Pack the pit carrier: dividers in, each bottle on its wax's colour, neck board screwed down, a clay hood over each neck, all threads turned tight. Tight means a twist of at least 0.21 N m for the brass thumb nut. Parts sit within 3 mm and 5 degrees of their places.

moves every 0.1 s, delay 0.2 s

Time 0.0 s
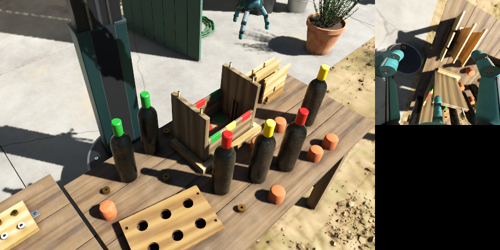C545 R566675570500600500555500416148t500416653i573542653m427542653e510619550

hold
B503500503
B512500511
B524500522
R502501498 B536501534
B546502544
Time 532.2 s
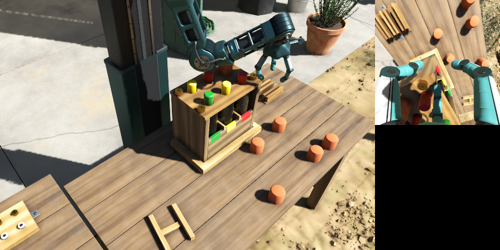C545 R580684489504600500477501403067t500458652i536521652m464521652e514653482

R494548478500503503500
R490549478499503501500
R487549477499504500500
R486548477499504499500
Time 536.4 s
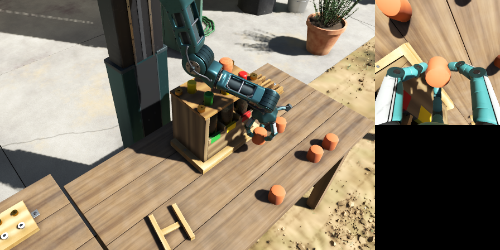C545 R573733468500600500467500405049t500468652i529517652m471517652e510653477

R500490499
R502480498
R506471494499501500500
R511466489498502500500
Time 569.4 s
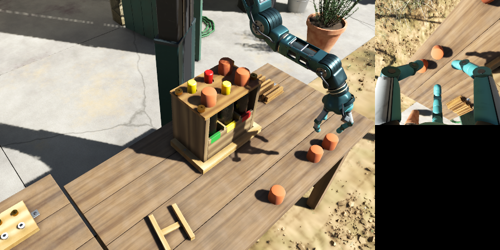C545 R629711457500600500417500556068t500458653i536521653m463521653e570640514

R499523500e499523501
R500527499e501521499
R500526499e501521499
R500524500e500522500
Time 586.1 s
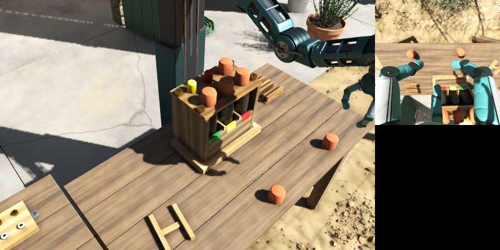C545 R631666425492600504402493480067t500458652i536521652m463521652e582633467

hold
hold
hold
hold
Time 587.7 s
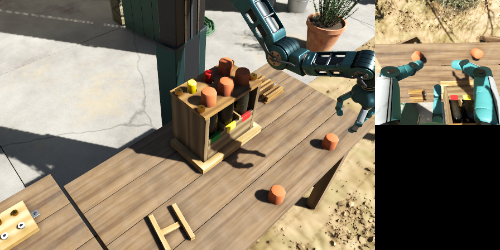C545 R638691443495600504402495482067t500458652i536521652m463521652e580653484

R513541531499500498500
R513540533
R513539534498500498500
R512539534498500497500
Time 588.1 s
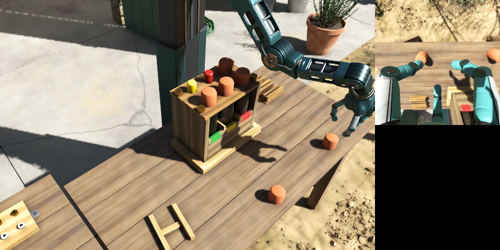C545 R644709455496600503402497482067t500458652i536521652m463521652e578660494

R510537531498500497500
R507535526499499498500
R504528518499499498500
R502520510
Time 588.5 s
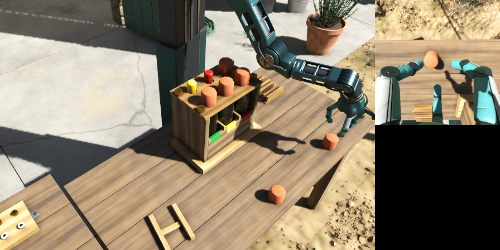C545 R649726469499600501402499481067t500458652i536521652m463521652e577664502

R501510503
hold
hold
hold
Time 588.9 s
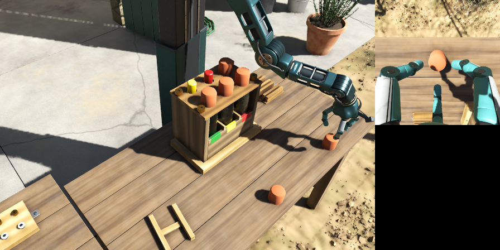C545 R650733473500600500402500481067t500458652i536521652m463521652e577665504

R500510500
R500520500
R501526500
R501527500t500502500i498499500m502499500
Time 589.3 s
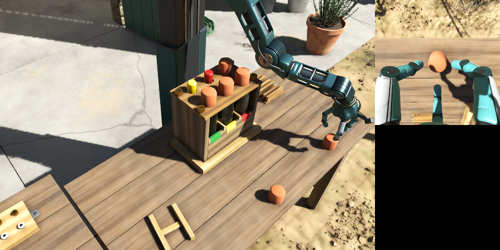C545 R650737473500600500402500481067t500458652i536521652m463521652e577664503

R500524500i497498500
R500519500t500506499i492496498m507496498
R500510499t500500501i499500500m501500500
Rt500504499i495497499m505497499
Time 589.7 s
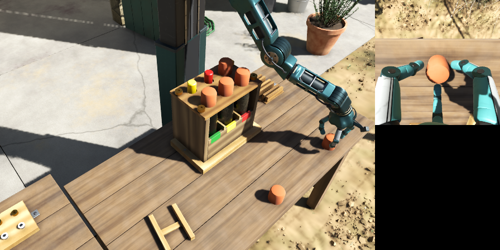C545 R650747473500600500402500481062t500460652i533519652m466520652e582661500

R500500500t500500501i502501501m499501501
Rt500503500i499499501m501499501
Rt500504501i497498501m503498501
Rt500505500
Rt500505500i495497500m504497500
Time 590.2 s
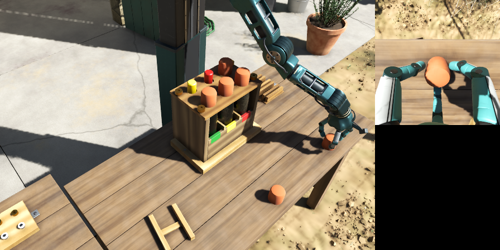C545 R650748473500600500402500481056t500464653i531518653m468518652e582660500

Rt500503500i500500499m500500499
Rt500504499i494496498m506497498
Rt500508497i488493496m512493496
Rt500511496i484491494m516491495
R500499500t500511496
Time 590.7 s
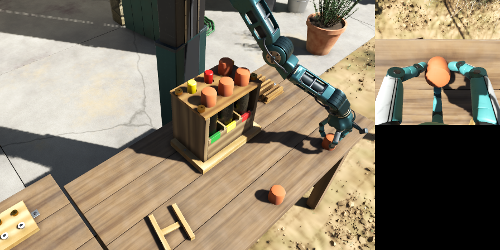C545 R650748473500600500402500481051t500467653i529517653m470517652e582660500

R500492500
R500483500
R500473500
R499468500
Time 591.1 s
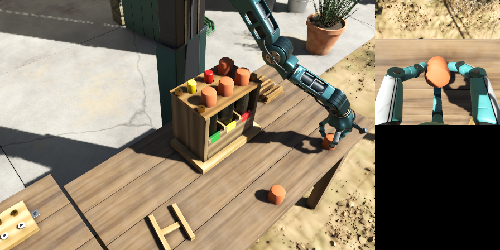C545 R650746473500600500402500481049t500468652i528516652m471517652e580662501

R499472500
R500481500
R500491500
hold
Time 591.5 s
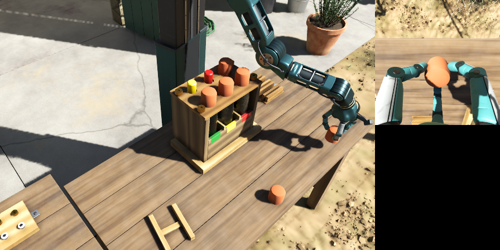C545 R650734473501600500402501481049t500468652i528516652m471517652e576665503

hold
hold
R499489497
R498478493500501500500
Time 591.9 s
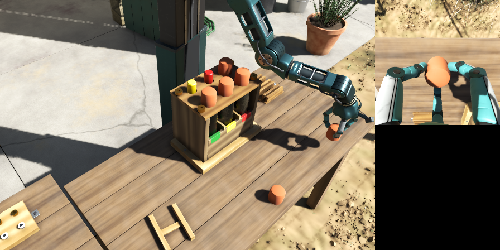C545 R650733473500600500402500481049t500468652i528516652m471517652e576665504

R495466485500502500500
R491459478501503500500
R489454473501504500500
R487453471501504500500
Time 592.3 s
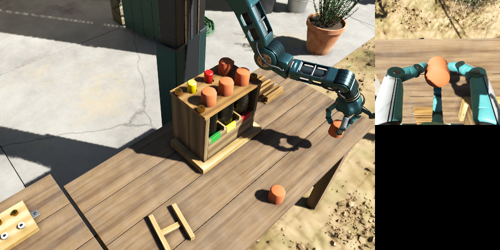C545 R648720467501600500401501483049t500468652i528516652m471517652e575665501

R485454471501505501500
R484454472500506501500
R483454473500507501500
R481454473500507501500
